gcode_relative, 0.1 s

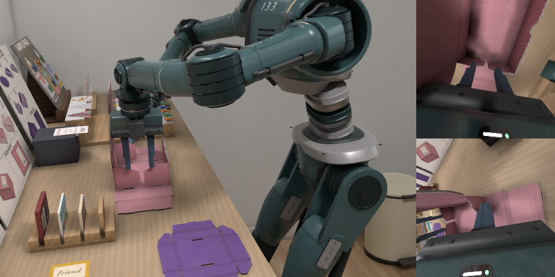R 465 -113 43, 47 48 -74, 0 -84 -55, 0. L 440 104 66, 2 -11 -99, -100 1 -2, 41. Base. Camera 441 1186 451, -14 -94 -30, -99 16 -5

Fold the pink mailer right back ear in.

T1 G91 G1 X0.7 Y15.4 Z-1.3 A0.4 B0.0 C0.0 S0.3
T2 G91 G1 X0.0 Y0.0 Z0.0 A0.0 B0.0 C0.0 S42.3
